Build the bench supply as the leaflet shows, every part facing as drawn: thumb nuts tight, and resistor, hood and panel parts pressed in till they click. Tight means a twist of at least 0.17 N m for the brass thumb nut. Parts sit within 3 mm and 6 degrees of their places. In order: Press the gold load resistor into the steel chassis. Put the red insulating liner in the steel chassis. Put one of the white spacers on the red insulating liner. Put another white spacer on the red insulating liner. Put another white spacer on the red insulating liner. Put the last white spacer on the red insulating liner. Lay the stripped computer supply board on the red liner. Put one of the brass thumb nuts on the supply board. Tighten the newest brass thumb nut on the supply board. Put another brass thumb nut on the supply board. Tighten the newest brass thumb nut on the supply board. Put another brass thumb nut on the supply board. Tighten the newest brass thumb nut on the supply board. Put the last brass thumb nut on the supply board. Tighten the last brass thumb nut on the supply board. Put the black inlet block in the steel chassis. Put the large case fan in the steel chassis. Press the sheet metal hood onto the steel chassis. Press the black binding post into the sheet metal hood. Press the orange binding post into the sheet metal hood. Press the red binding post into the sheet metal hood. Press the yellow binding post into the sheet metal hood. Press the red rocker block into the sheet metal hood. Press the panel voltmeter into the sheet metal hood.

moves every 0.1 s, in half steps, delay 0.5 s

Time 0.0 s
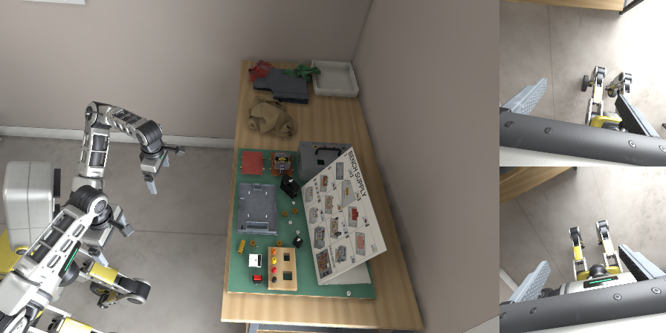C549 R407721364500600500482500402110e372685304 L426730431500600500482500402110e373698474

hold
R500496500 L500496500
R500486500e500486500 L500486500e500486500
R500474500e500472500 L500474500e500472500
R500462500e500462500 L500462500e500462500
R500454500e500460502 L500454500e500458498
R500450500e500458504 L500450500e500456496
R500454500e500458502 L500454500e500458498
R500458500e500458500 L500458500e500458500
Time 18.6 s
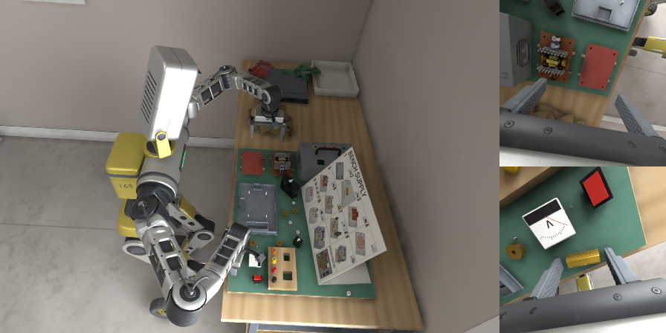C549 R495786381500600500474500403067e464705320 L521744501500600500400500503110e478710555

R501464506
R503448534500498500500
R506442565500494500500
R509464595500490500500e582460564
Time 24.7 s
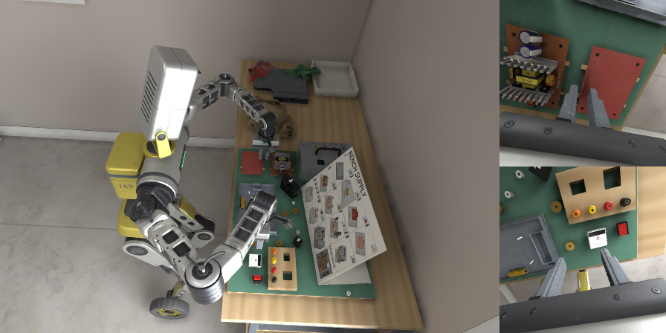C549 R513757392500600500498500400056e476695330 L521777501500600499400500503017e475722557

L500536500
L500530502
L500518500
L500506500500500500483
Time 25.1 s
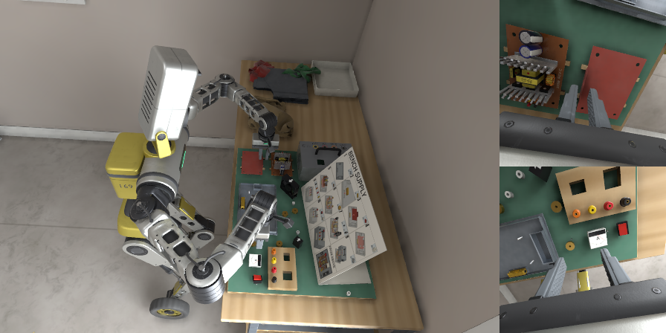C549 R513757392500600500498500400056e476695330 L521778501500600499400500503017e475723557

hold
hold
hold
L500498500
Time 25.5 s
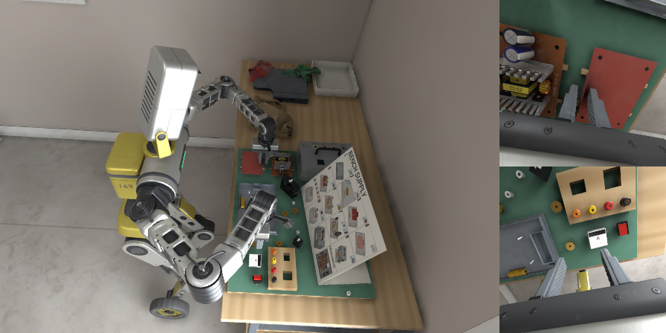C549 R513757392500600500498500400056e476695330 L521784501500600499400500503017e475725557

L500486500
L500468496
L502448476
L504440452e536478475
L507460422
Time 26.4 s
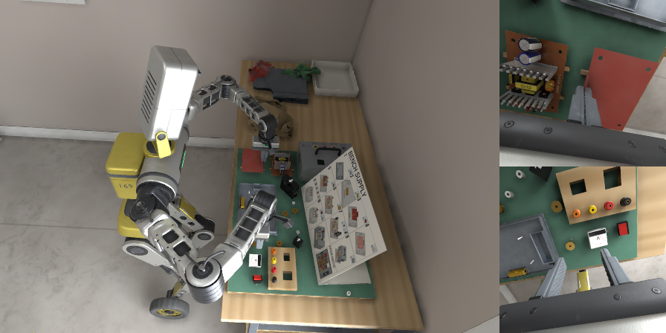C549 R513757392500600500498500400056e476695330 L522774496500600499400500503000e479722555

L511512386
L510512392e541504407
L507512402e532500411
L507512430
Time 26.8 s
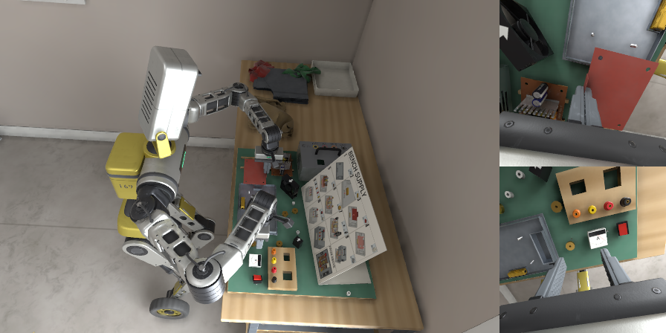C549 R513757392500600500498500400056e476695330 L524774473500600500400500502000e493723538

L504512460
L501506484
L500502496
hold
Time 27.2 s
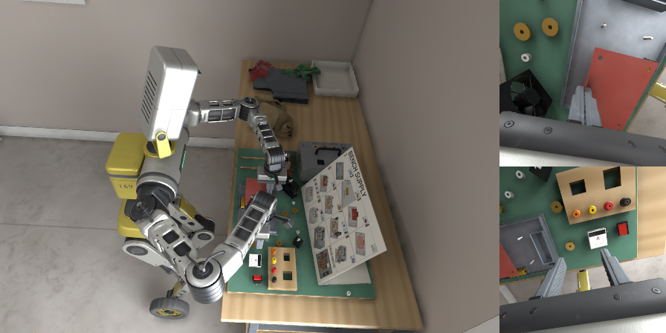C549 R513757392500600500498500400056e476695330 L526776450500600500400500502000e503725518

hold
L500502500
L500504500
L500506500
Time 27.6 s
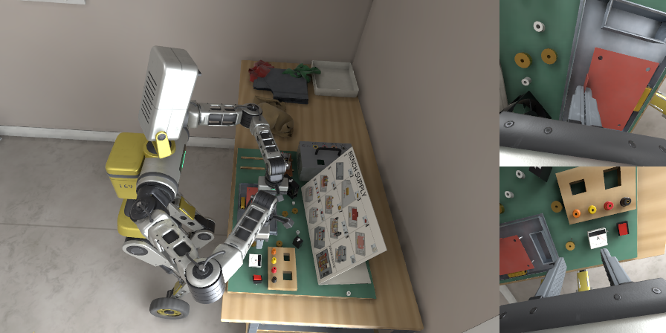C549 R513757392500600500498500400056e476695330 L526778444500600500400500502000e504726513

L500510500
L500512500
L500512500
L500510500
L500510500
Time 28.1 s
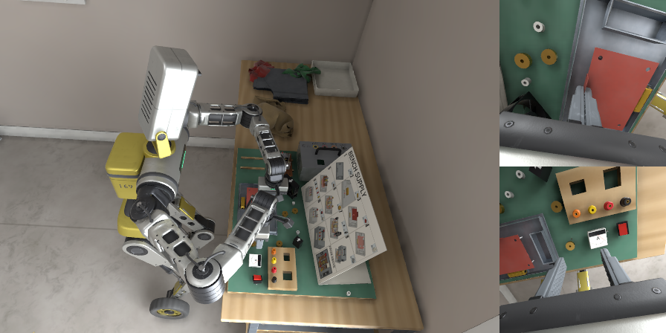C549 R513757392500600500498500400056e476695330 L526779444500600499400500502000e504726513

L500510500
L500512500
L500512500
L500512500
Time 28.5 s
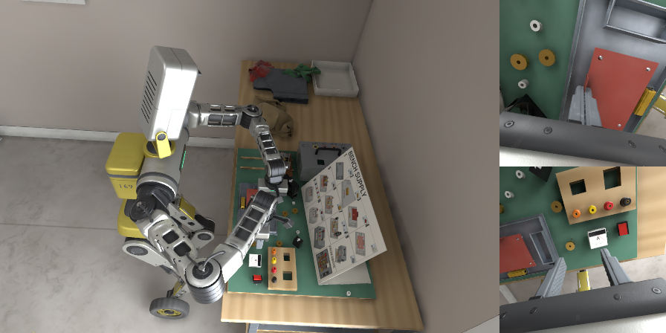C549 R513757392500600500498500400056e476695330 L526781444500600499400500502000e504727513

L500508500
hold
hold
L500500500500500500513
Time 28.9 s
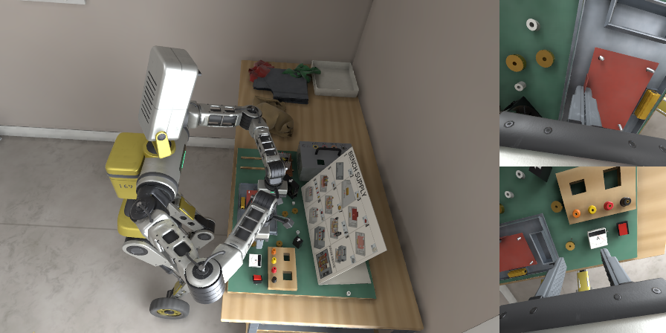C549 R513757392500600500498500400056e476695330 L527784444500600499400500502000e504729513

hold
hold
hold
L500492500
L500478500
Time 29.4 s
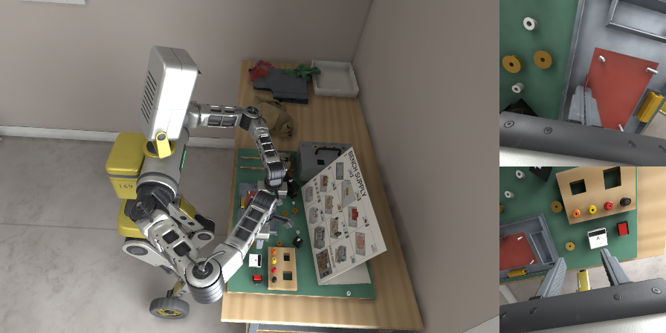C549 R513757392500600500498500400056e476695330 L527785444500600499400500502000e503729513

L508454501500498500500
L520428502500494500503
L550434507500486500510
L585472514502476500500
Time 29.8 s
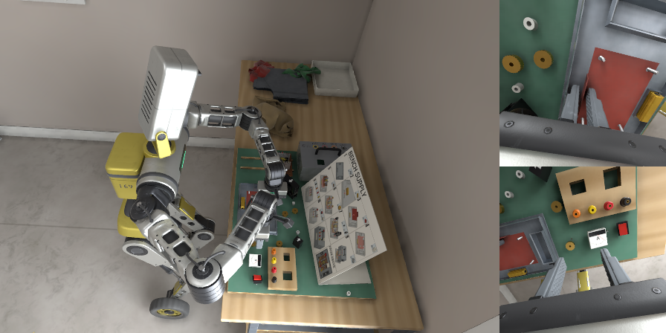C549 R513757392500600500498500400056e476695330 L526784444500600499400500503013e504729513

L601514517502470502505
L595542515500472500500
L569550510500480498500
L538546506500490498500e500510482
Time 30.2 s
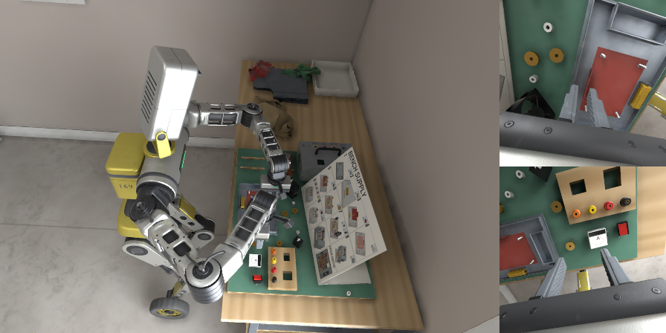C549 R513757392500600500498500400056e476695330 L532772445500600499400500497023e505723512

L514532503
hold
L500504500
hold
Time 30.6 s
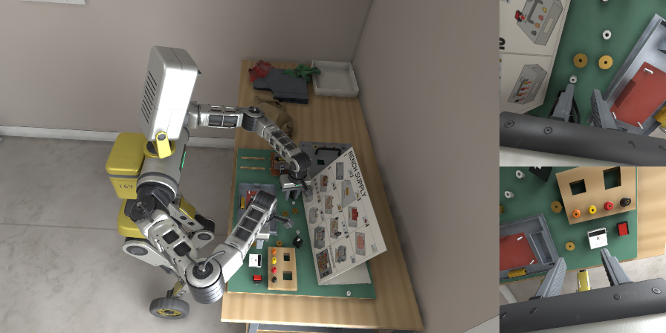C549 R513757392500600500498500400056e476695330 L551778448499600500402499478028e506724504

hold
L498510500
L498520498
L498524498
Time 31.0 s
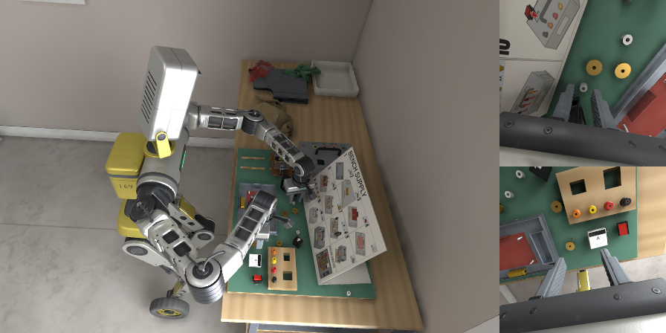C549 R513757392500600500498500400056e476695330 L552782449500600500403500477028e506725504

L500520500
L500512500500498500500
L500504500500498500472
hold
hold
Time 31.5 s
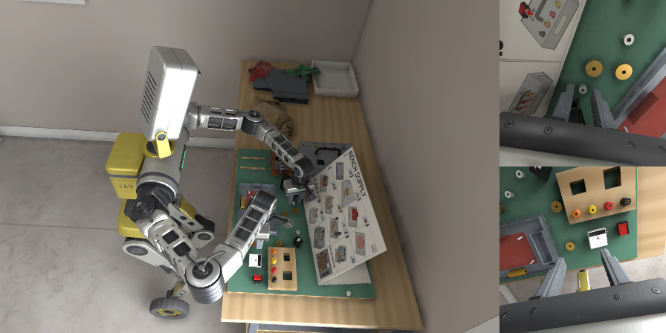C549 R513757392500600500498500400056e476695330 L552785448500600500403500477028e505727503

hold
L500496500
L500484500
L500466500
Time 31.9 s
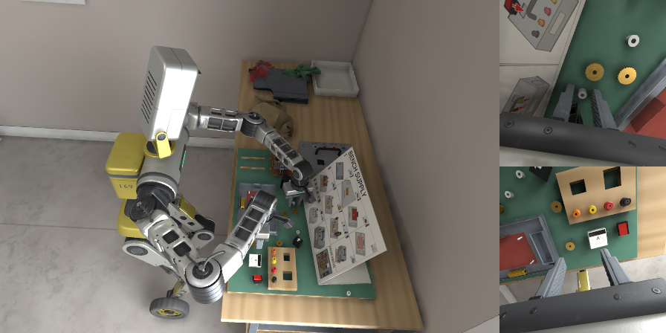C549 R513757392500600500498500400056e476695330 L552787448500600500403500476010e505728503

L498438502
L490414503
L465408507500494500500
L436420514500490500500e495468550
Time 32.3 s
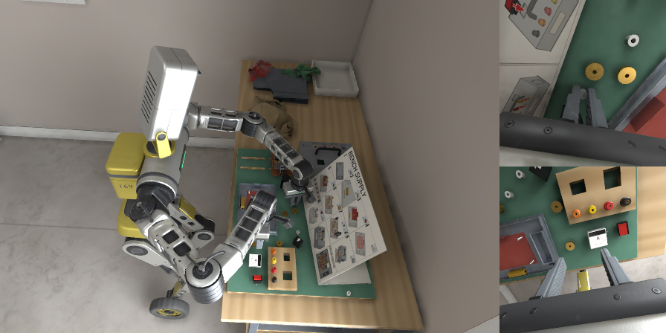C549 R513757392500600500498500400056e476695330 L552786448500600500403500476011e505727503

L410450522500486502500e490480561
L393480526500482502500
L385502527500480502500
L385512527500482502500
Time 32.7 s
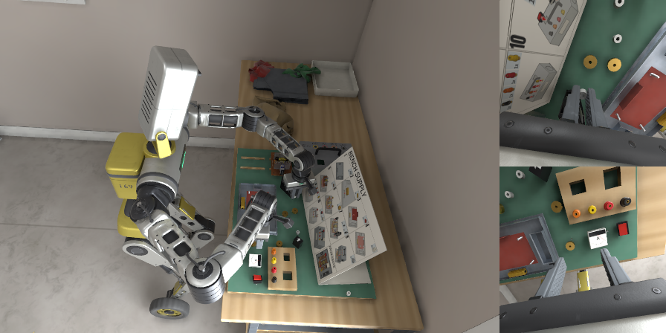C549 R513757392500600500498500400056e476695330 L549769449500600500403500475011e506720507

L395526524502484502500
L412540520502484502500
L436554514500488504500
L459562508
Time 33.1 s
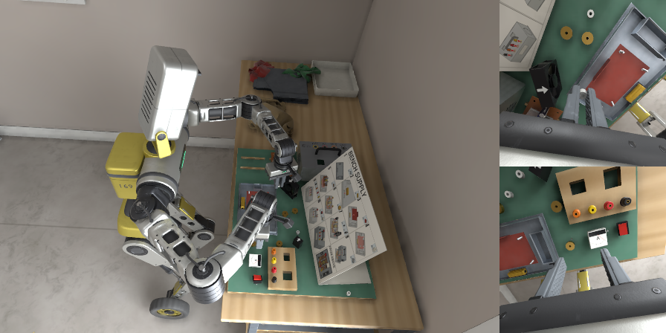C549 R513757392500600500498500400056e476695330 L527763454501600500407501463011e503719521

L480554504500498502500
L490540501500498500500
L498520500
L500508500
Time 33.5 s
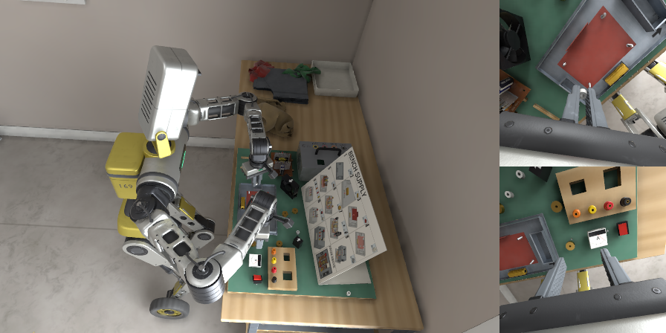C549 R513757392500600500498500400056e476695330 L509770458501600500412500453011e499725529

hold
L500500500
hold
L500502500
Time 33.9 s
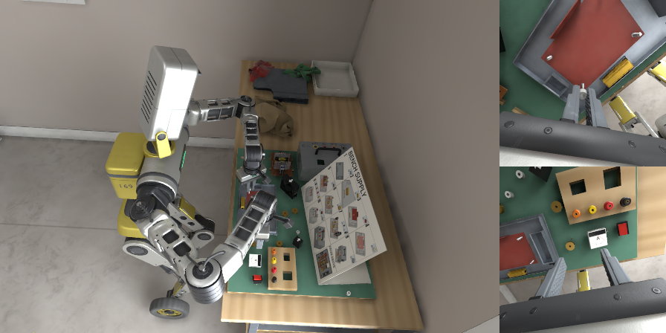C549 R513757392500600500498500400056e476695330 L506779459500600500412500452011e497729530

L500504500
L500508500
L500510500
L500510500
L498510500
L498510500e500500500
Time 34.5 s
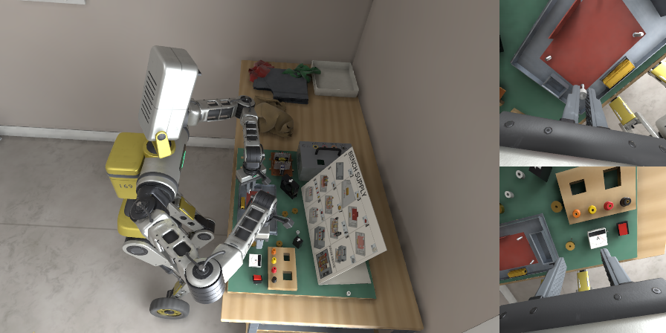C549 R513757392500600500498500400056e476695330 L506779459500600500412500452011e497730530

L500510500e502494498
L500510500
L500508500
L500508500
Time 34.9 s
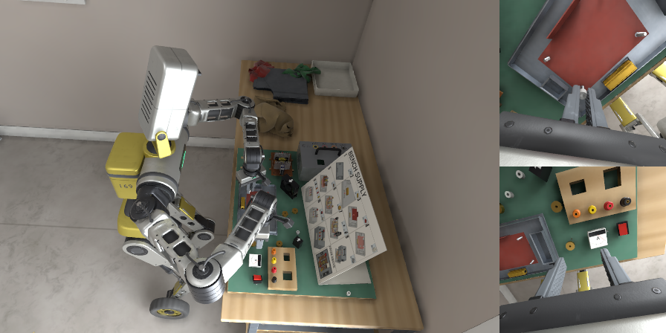C549 R513757392500600500498500400056e476695330 L506781459500600500412500452011e497731530

L500510500
hold
hold
hold
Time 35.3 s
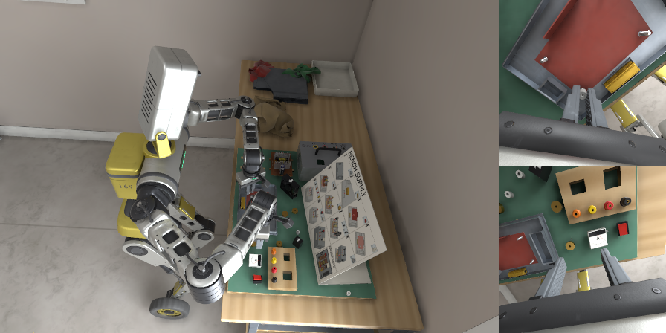C549 R513757392500600500498500400056e476695330 L506784459500600500412500452011e497730530

L500500500500500500514
hold
hold
hold
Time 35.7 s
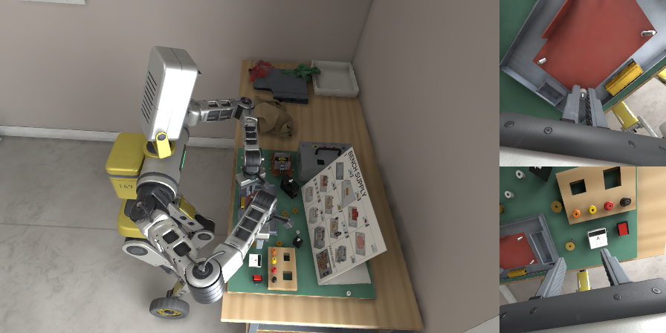C549 R513757392500600500498500400056e476695330 L506785459500600500412500452011e497731530

R508498505500498500497 L500494500
R521492512500496500500 L500480500
R542486524500492500495 L502458504
R569478537500488500500 L505434511
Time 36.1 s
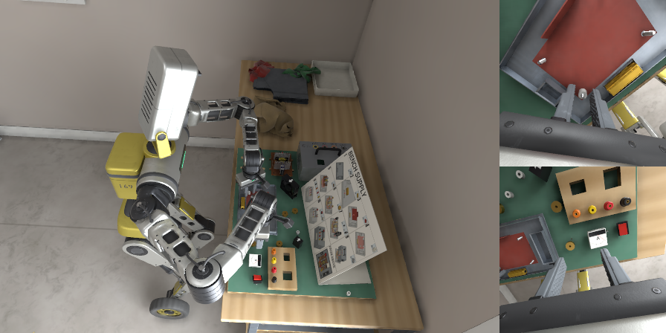C549 R513757392500600500498500400056e476695330 L506785459500600500412500452025e497731530

R588470548500484500492e556482569 L509420529
R597466555500482500500e559482582 L515418552
R603464558500482498493e556488590 L523430574
R603466558500482498500 L528450589
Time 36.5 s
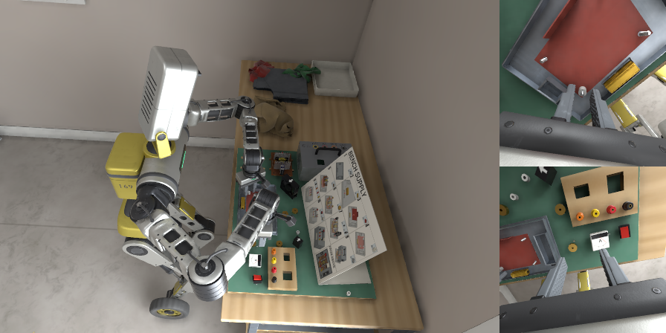C549 R518756394500600500501500400047e479695334 L506780459500600500412500452025e497729531

R592490551500484498496 L529468595
R571528541500486498500 L528476591
R544570522 L523482572
R519604508498496498500 L516488548
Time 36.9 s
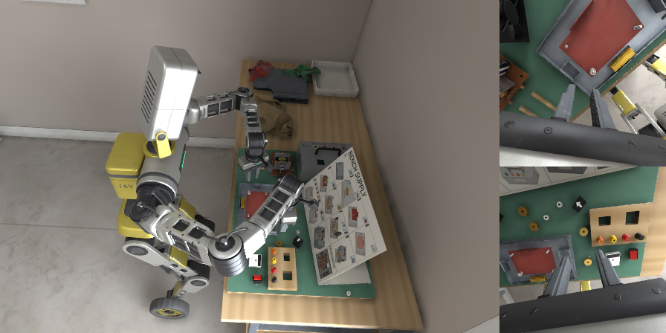C549 R538749406500600500514500401032e491692351 L509764469500600500412500452025e493720539

R506618499 L508494527
R500616498
R500594500
R500564500
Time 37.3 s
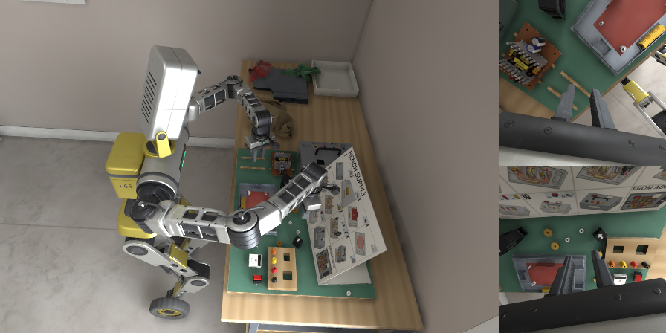C549 R553753415500600500523500403028e499697367 L515758488500600499412500452025e483718551

R500534500
hold
R500502500
hold
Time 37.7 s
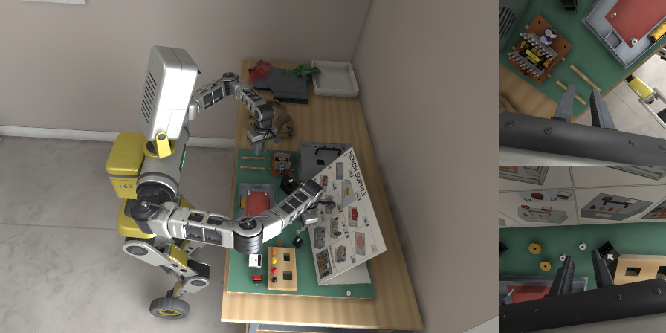C549 R554777415500600500524499403028e501708367 L516757492500600500412500452025e481717553

hold
R500510500
R500520500
R500524500
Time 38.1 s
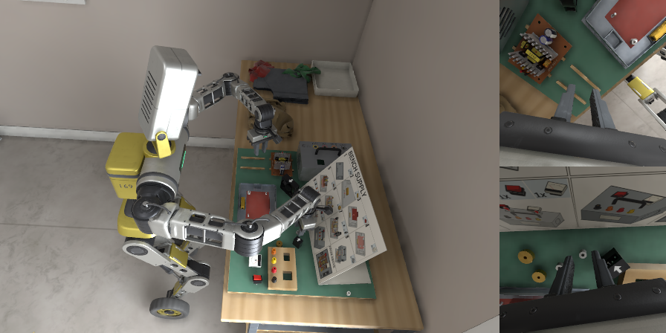C549 R554782415500600500524499403028e501711368 L515757491500600500412500452025e481717553

R500520500
R498514500
R500506500502500500471
R500500500
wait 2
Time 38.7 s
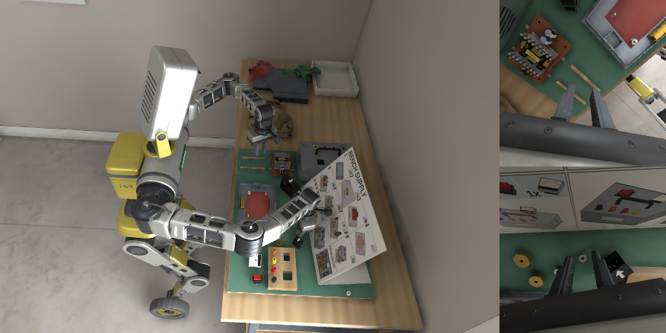C549 R554785415500600500524499403028e502713368 L515757491500600500412500452025e481717553

R500496500
R500484500
R496470504e500474500
R475454514e497460492
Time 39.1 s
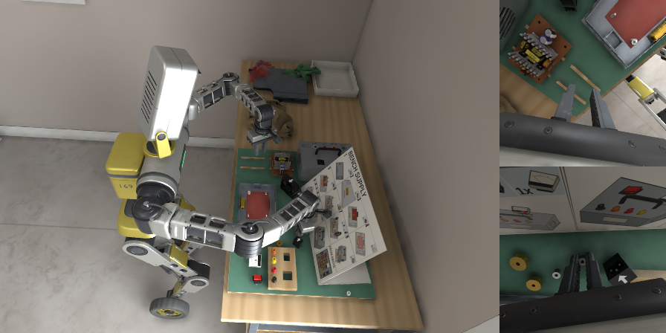C549 R554787415500600500524500403011e502714368 L515757491500600500412500452025e481717553

R449446527e492460481
R422464541 L500500500
R405492549
R403508549
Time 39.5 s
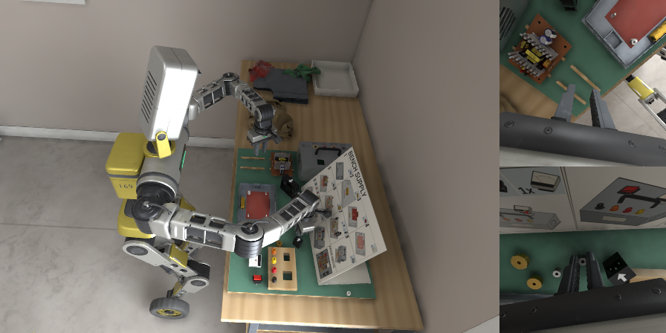C549 R554784415500600501524500403012e501711367 L515757491500600500412500452025e481717553

R412510544
R435512532
R462514521
R483510510
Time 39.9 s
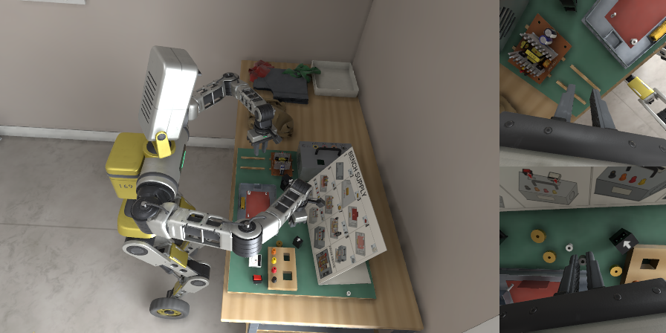C549 R541776422501600500524500403012e500704364 L515757491500600500412500452025e481717553

hold
hold
hold
R500502500
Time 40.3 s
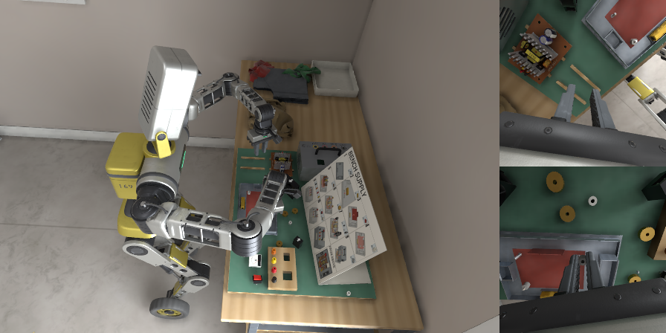C549 R524778430501600500524500403012e500704365 L515757492500600500412500452025e481717553

R500504500
R500506500
R500508500
R500510500
R500510500
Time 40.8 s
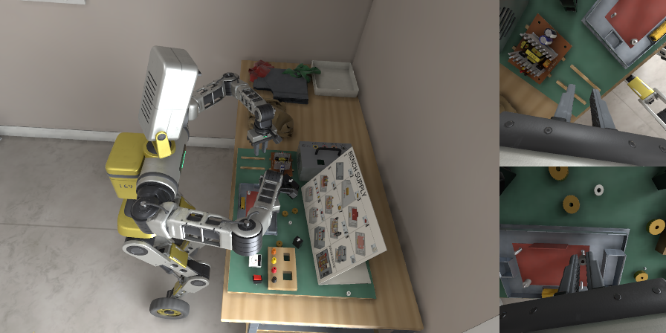C549 R523779431500600500524500403012e500704365 L516757491500600500412500452025e481717553

R500510500
R500510500
R500510500
R500510500
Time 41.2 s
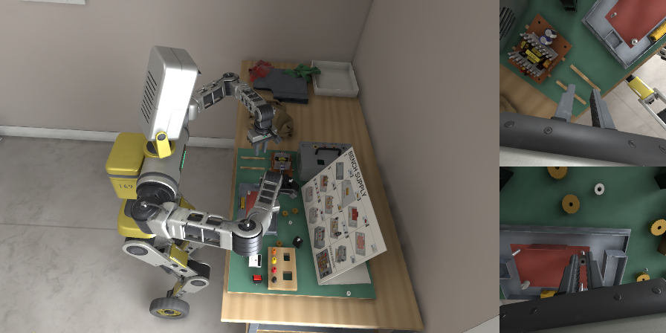C549 R523781431500600500524500403012e500705365 L516757491500600500412500452025e481717553

R500510500
R500510500
R500508500
hold
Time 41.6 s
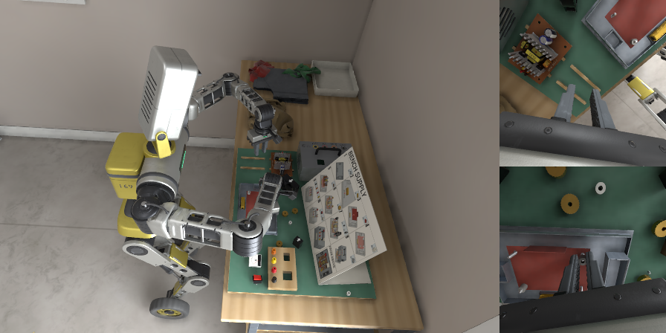C549 R523783431500600500524500403012e500706365 L516757491500600500412500452025e481717553

hold
hold
R500500500500500500513
hold
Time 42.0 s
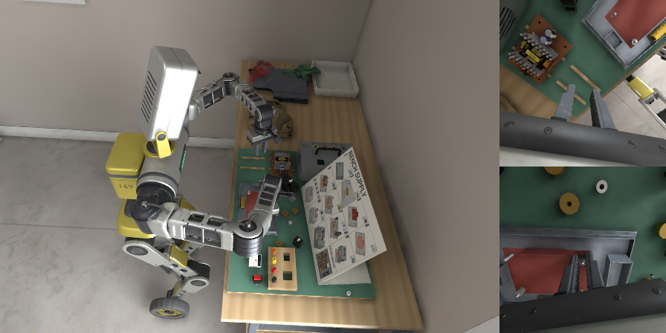C549 R523785431500600500524500403012e501707366 L516757491500600500412500452025e481717553

hold
hold
R500494500
R500480500e498482500
R510460497500506500500
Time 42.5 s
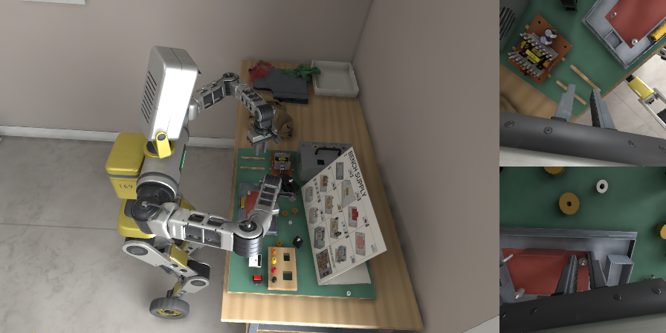C549 R523785431500600500524500403025e501707366 L516757491500600500412500452025e481717553

R525442494500516500500
R549448489500532500503
R578476483500548500500
R590506480500556502503
R584528480500554502500
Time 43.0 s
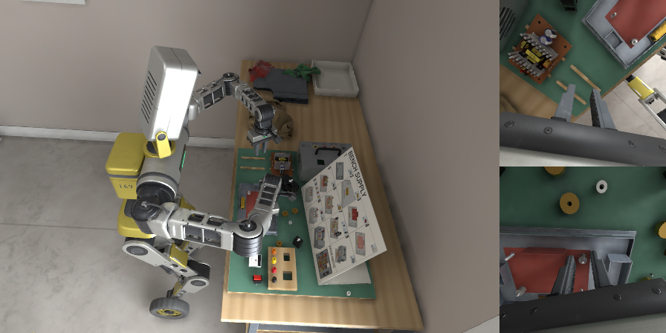C549 R523782430500600500523500403025e500704365 L516757491500600500412500452025e481717553

R562538486498540500500
R533536491498520498500
R512526497500508498500
hold
